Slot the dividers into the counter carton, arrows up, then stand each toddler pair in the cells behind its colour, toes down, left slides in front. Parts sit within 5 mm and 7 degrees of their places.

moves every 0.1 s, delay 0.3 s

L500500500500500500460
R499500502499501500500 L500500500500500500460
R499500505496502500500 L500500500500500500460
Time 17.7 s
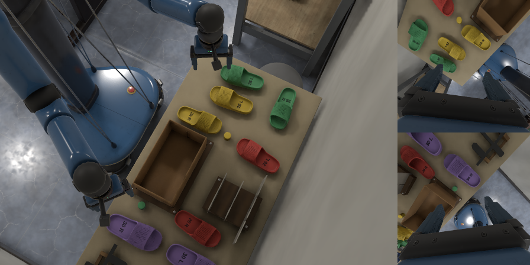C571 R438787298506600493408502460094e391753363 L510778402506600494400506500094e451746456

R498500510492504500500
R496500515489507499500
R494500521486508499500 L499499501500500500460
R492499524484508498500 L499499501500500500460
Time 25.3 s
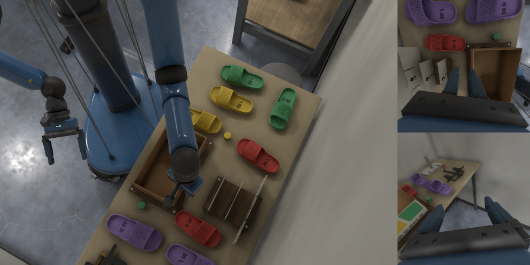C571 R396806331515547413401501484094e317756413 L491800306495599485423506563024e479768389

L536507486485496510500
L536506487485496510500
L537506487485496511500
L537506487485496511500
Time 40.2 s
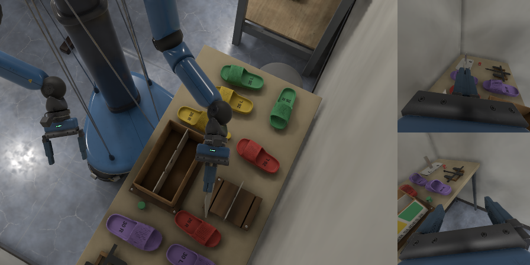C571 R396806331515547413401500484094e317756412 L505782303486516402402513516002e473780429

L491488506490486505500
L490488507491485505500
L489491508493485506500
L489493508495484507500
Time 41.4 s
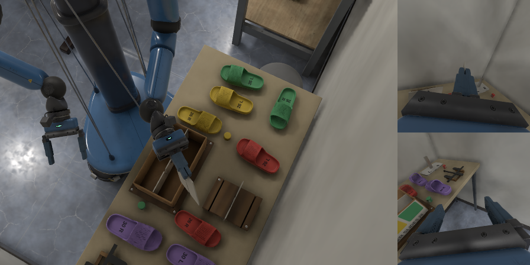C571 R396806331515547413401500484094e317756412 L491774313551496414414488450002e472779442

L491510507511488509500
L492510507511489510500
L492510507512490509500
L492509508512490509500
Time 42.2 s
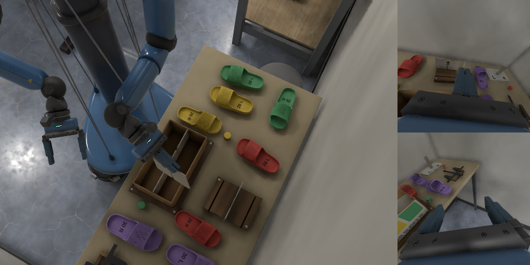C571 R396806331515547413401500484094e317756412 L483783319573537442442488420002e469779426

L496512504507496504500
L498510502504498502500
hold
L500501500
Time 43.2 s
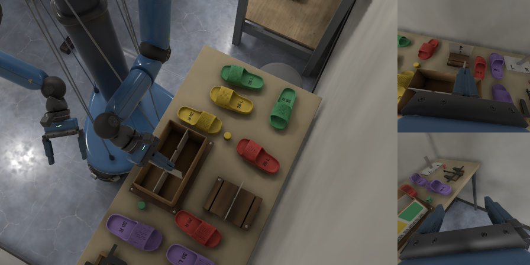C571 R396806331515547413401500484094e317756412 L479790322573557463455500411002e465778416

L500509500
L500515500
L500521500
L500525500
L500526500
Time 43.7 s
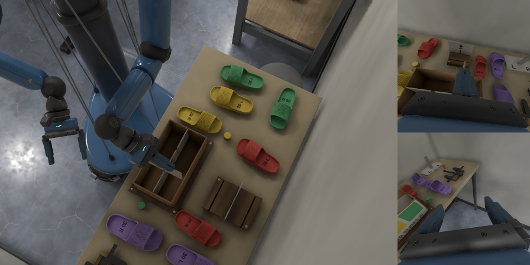C571 R396806331515547413401500484094e317756412 L479793322573557463455500411002e465778416

L500526500
L500526501500500501500
L500525501
L500523500
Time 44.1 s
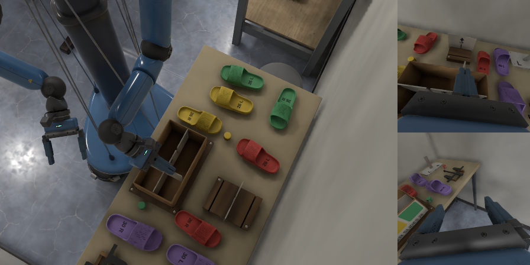C571 R396806331515547413401500484094e317756412 L479804322574557463455500411002e465778418

L500517500
L500511500
hold
L500501500
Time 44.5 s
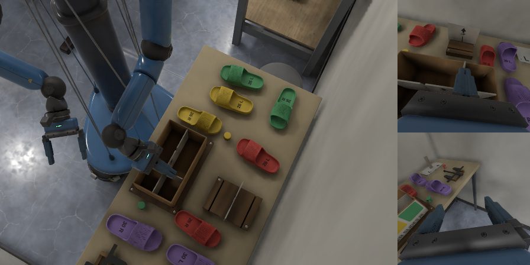C571 R396806331515547413401500484094e317756412 L479815322573557463455500411002e466778419

hold
hold
L500500500500500500522
hold
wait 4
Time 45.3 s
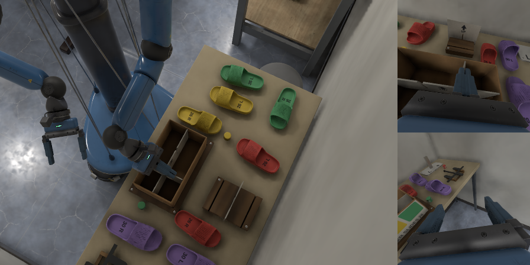C571 R396806331515547413401500484094e317756412 L479817322573557463455500411002e466778418

L500498500
L500491500
L501484500499501500500
L503478498497503498500
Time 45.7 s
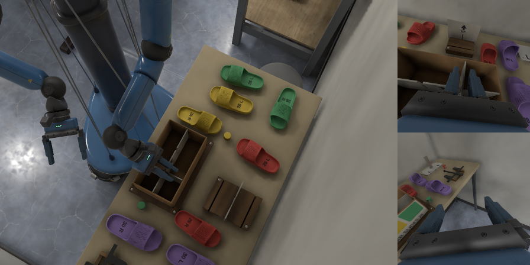C571 R396806331515547413401500484094e317756412 L479817322573557463455500411024e466778418

L506476497495504497500
L510481494491507495500
L513487492489510493500
L514491491488512493500
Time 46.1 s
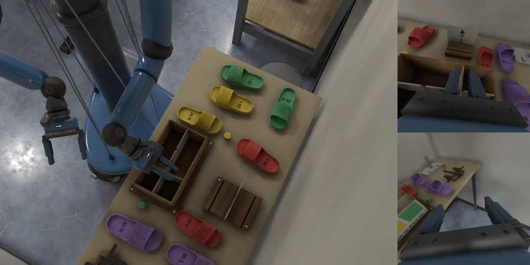C571 R396806331515547413401500484094e317756412 L480811322573556460453499412024e466779420

L514492490488513492500
L515492490489513491500
L516492490489513491500
L516492490490514492500
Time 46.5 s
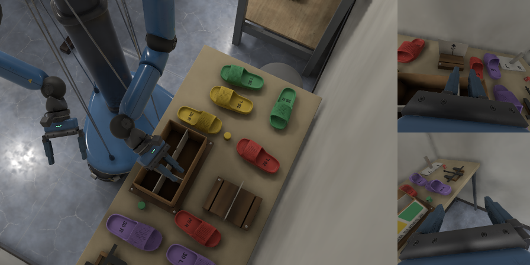C571 R396806331515547413401500484094e317756413 L485804319570542443441491420024e470780428

L517492490492515491500
L518492490493515491500
L519494489494516491500
L520495488495516491500
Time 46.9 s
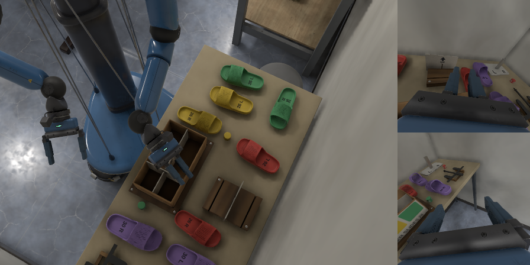C571 R396806331515547413401500484094e317756413 L492801314561523424424488436024e472780437

L520497489498517491500
L519499489501517492500
L519500489502517493500
L519502489504517494500
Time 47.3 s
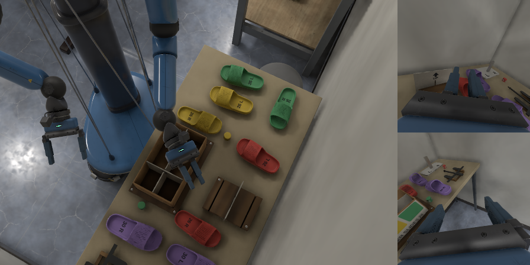C571 R396806331515547413401500484094e317756413 L501798309544508410410494456024e471779441

L518505490507517495500
L517508492509517496500
L516508493510516496500
L514508493511515497500
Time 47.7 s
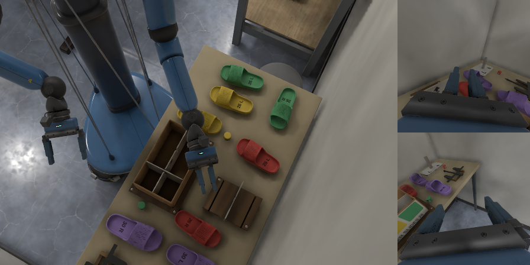C571 R396806331515547413401500484094e317756413 L509798304520507402402506480024e470780436

L513508494512515498500
L513508495512515498500
L513508496513514499500
L512507496514513500500
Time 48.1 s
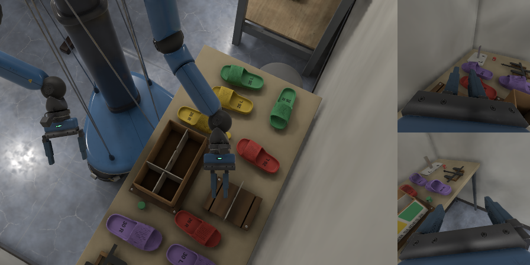C571 R396806331515547413401500484094e316756412 L517801301497522402401513506024e476779425

L511507497514512500500
L510507498514512500500
L508506498514510501500
L506503499510507501500
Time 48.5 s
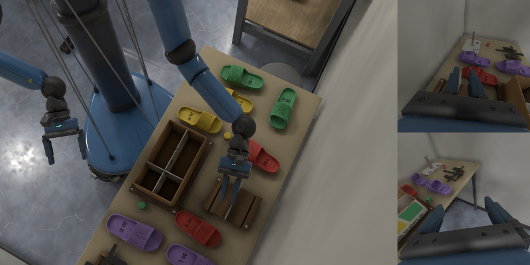C571 R396806331515547413401500484094e316756412 L522805299477540411405511529024e486776414

L504501500507505501500
L502500501
hold
hold
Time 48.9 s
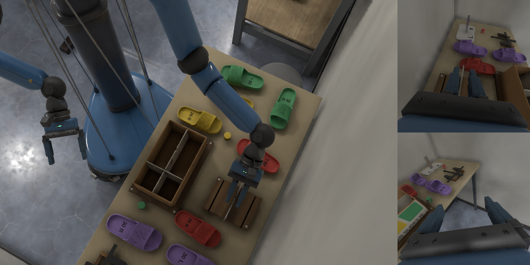C571 R396806331515547413401500484094e316756412 L526807298464555425410503544024e496771404

hold
hold
L497503496
L495507492
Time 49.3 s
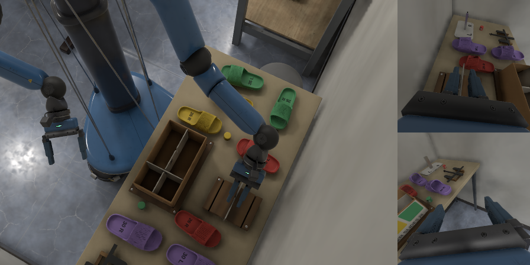C571 R396806331515547413401500484094e317756412 L527808299463557427411501546024e497770402

L495513491
L496517493
L498516496
L499512499
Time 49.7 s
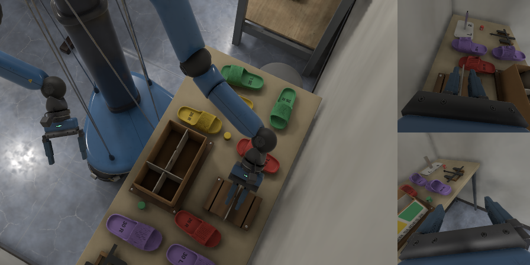C571 R396806331515547413401500484094e317756412 L525810296463557427411501546024e497770401

L500507501
hold
hold
L500499500500500500476
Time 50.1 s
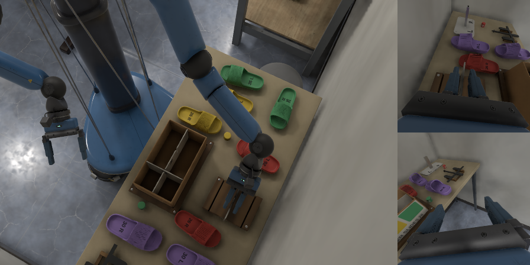C571 R396806331515547413401500484094e317756412 L524816295462557427411501546024e497769400

hold
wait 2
L500500500
hold
hold
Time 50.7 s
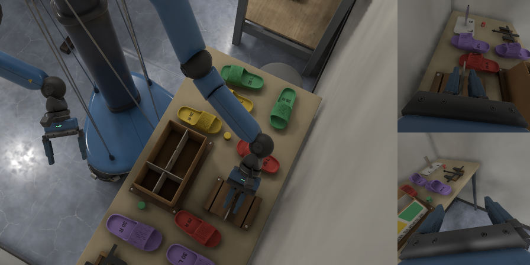C571 R396806331515547413401500484094e317756412 L525816295462557427411501546017e497769400

hold
L500492500
L500482499
L500469499
L500458500
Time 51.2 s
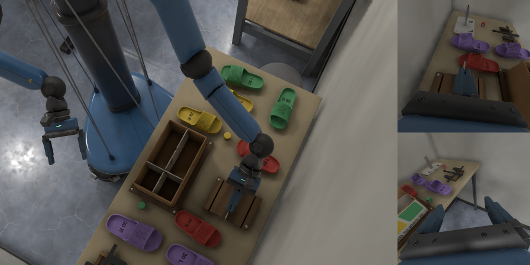C571 R396806331515547413401500484094e317756412 L525816295462557427411501546002e498769400

L499455501498499500500
L498459501496498499500
L497470502492496499500
L495480503488494499500
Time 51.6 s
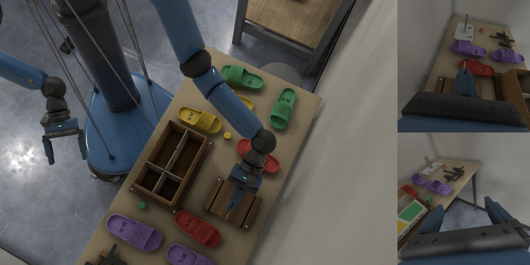C571 R396806331515547413401500484094e317756412 L525804295463557427411501546002e497770400

L494486505485493499500
L494489506485492499500
L494489506485490499500
L493489507484489499500
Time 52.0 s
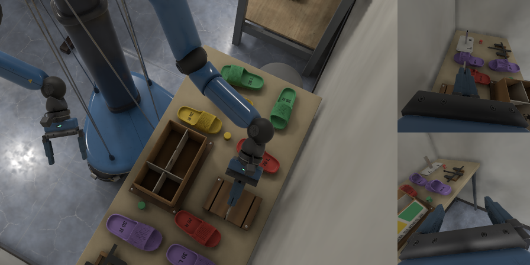C571 R396806331515547413401500484094e317756412 L523790296468549419409507540002e493773405

L493489508485489500500
L492488508486489501500
L492488509486488501500
L492488510486488501500
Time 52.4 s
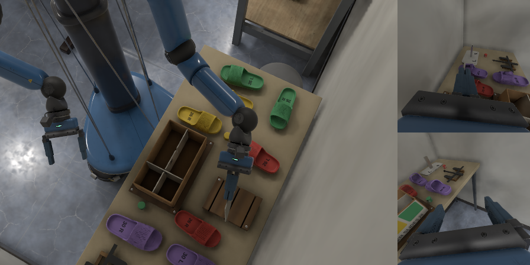C571 R396806331515547413401500484094e317756412 L521785298482529406404516524002e483777417

L492488511487487502500
L491488512488487503500
L490488513489486503500
L489489515490485504500
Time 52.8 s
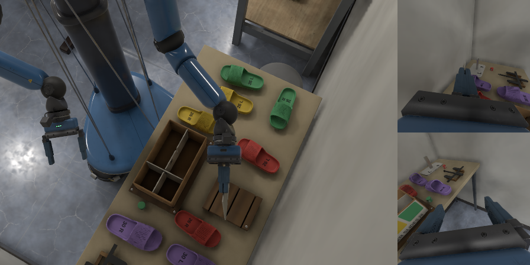C571 R396806331515547413401500484094e317756412 L517780302499509400402518503002e474779428

L489490516492485505500
L488491517493484505500
L487492518495484506500
L487496520497484508500
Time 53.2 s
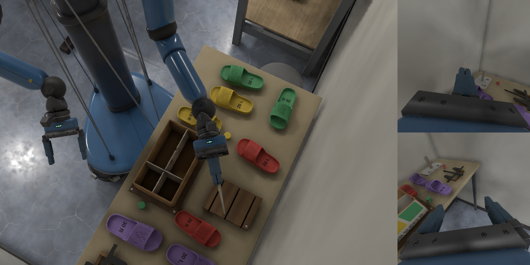C571 R396806331515547413401500484094e317756412 L513775308520493402403512479002e468779439

L487501520500485509500
L487503519502485510500
L488507518505485511500
L488509518507486511500
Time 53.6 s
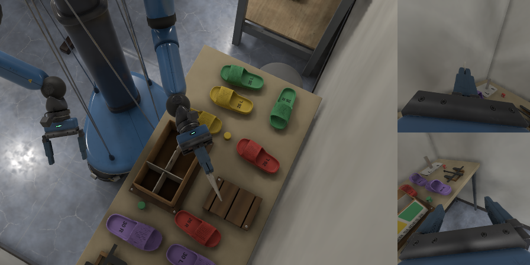C571 R396806331515547413401500484094e317756412 L507772316544489411410500456002e469778448

L488510517508488510500
L489510516509489510500
L490510515510489511500
L489511514511489511500
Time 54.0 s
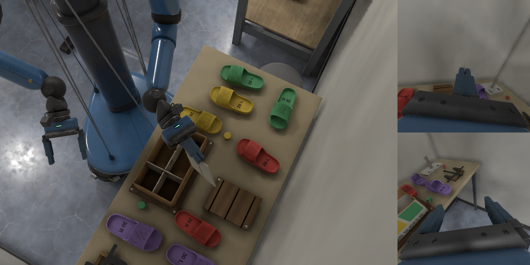C571 R396806331515547413401500484094e317756412 L501775325563503422423490437002e473778450

L489511514511489511500
L490510513511490511500
L490509513512491510500
L490510513512491510500
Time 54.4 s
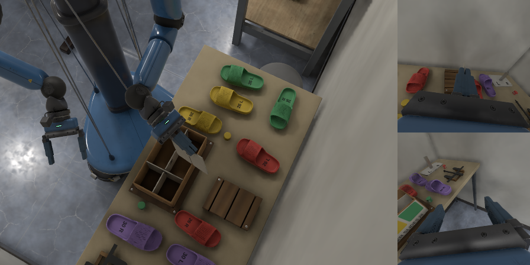C571 R396806331515547413401500484094e317756412 L496780332572525435435489424002e475779446

L491511512511492509500
L492513510510494508500
L495513506507496505500
L498510503504497503500
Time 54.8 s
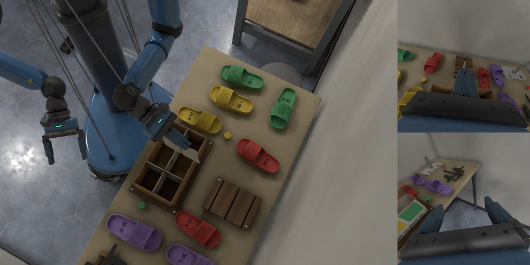C571 R396806331515547413401500484094e317756412 L491784338574546452448494415002e473779438

L500506502
hold
L500500500
hold
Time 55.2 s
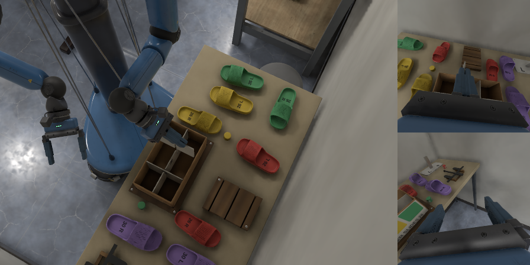C571 R396806331515547413401500484094e317756412 L489790341573557463455500411002e472780434

hold
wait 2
L500504500
L500509500
L500515500
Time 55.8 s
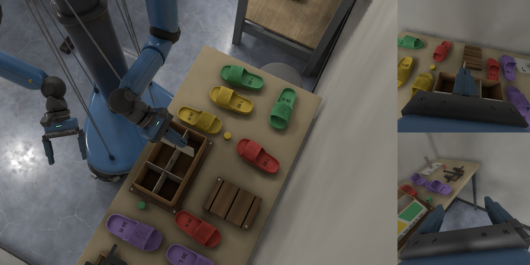C571 R396806331515547413401500484094e317756412 L488790341573557463455500411002e472780434

L500521500
L500525500
L500526500
L500525500500501500500
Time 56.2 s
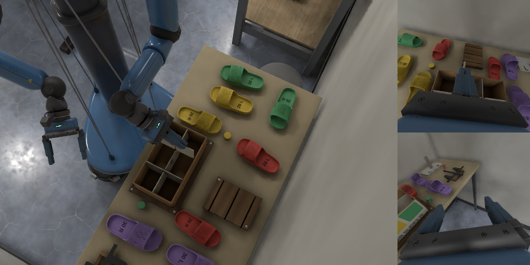C571 R396806331515547413401500484094e317756412 L489795341573557463455500411002e472780435

L500526501
L499525501
L499523500
L500517500
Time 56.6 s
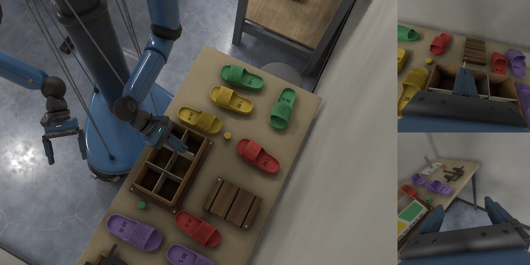C571 R396806331515547413401500484094e317756412 L489807341573557463454500411002e473780437

L500511500
L500505500
hold
hold
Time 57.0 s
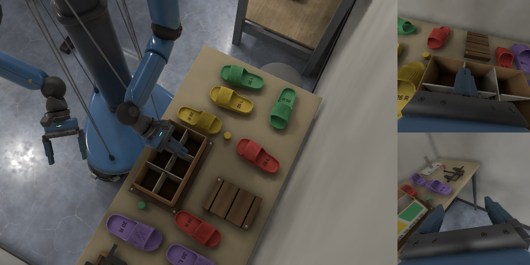C571 R396806331515547413401500484094e317756412 L488816341573557462454500411002e473779438

hold
L500500500500500500522
hold
hold
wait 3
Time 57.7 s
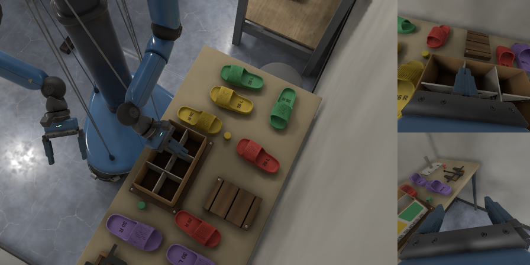C571 R396806331515547413401500484094e317756412 L488817341573557462454500411002e473779438

R501500499500500500490 L500498500
R505500495501502500500 L500493500
R510500489502504499500 L500486500500500500540
R518500478503507498500 L500478502500502500540
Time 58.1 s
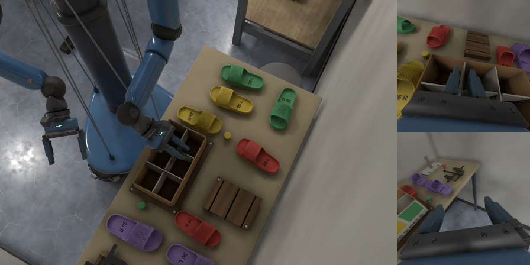C571 R396806331515547413401500484094e317756412 L488816341573557462454500411024e473779438

R525499468504508498500 L499472505500505501540
R530499463505506499500 L498473509501509501540
R532499462505503500500 L498476513501512501540
R532499461506500500500 L497478515501514501540
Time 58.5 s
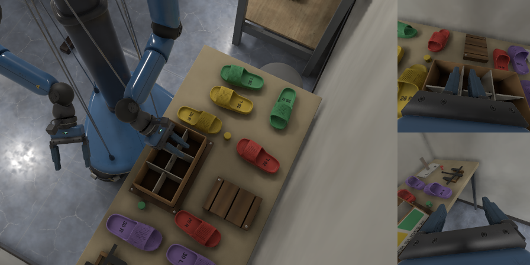C571 R402806324509550414400503492084e326762414 L488809341572557461452500412026e473779439

R532499461507497500500 L496480515501515501532
R533499462507495501500 L496481515501515501500
R534499462506494502500 L497482514501514501500
R534499462506492502500 L498486510501510501500
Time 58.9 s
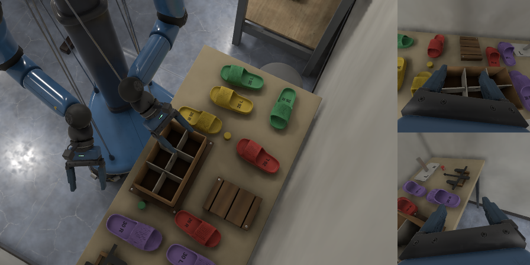C571 R416806307506557418400504495084e349774408 L487798347562560449436500423083e477778449

R534499462507490502500 L498490506500506501500
R532499464507489503500 L499495503500503500500
R529499467506489503500
R522499475504492502500
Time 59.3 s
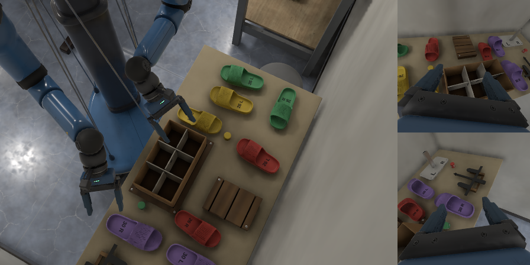C571 R431805290513565425401502485084e368779394 L485791352551561440424500436094e481775461

R514499484503495501500
R507499494502497500500
R502498499
hold
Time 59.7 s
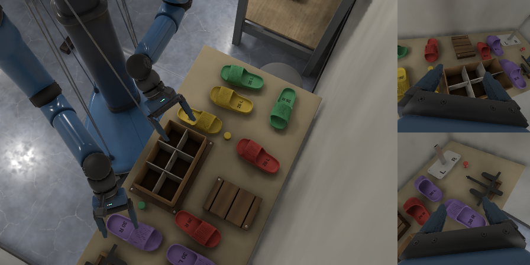C571 R442805277520571433404500471084e381779379 L485791353550561439422500437094e482774462

hold
B500500501
B500496507
B502490517
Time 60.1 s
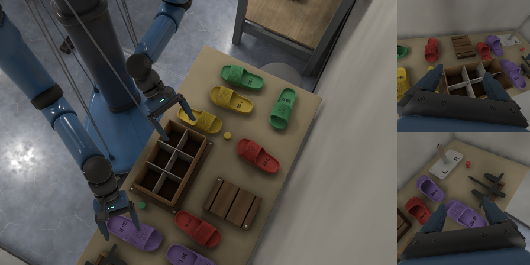C571 R443805276521572434405500469084e382778376 L485791353550561439422500437094e481774462

B504483530
B506476542
B507470552
B509466560
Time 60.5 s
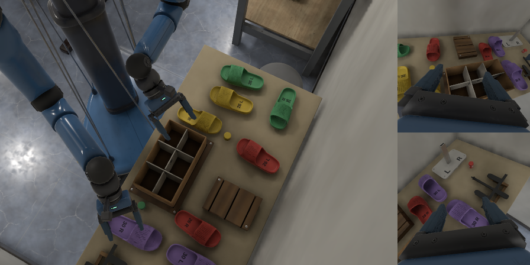C571 R447805276523572435406500466084e382778374 L486791354552561440425500434094e479774463

B510462567
B511460573
B512458576
B512458576
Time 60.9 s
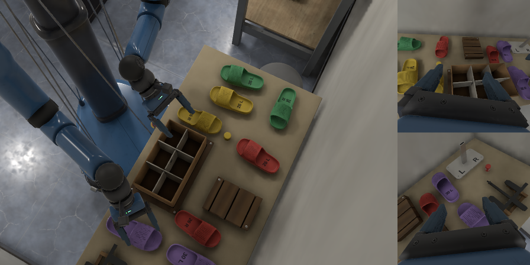C571 R460805274534572440413500451084e381778362 L486791358561561450437500423094e463774464

B512459574
B511462570
B510465564
B508469556
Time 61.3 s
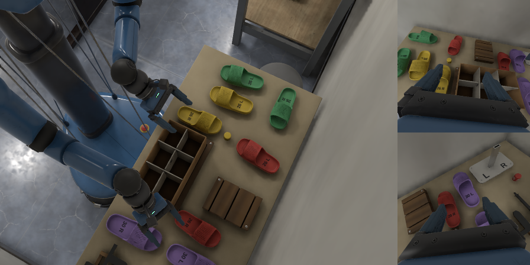C571 R481805276547572449426500432084e383778344 L486791364571561465456500410094e440774462

B506474546
B504480536
B503487524
B502494512
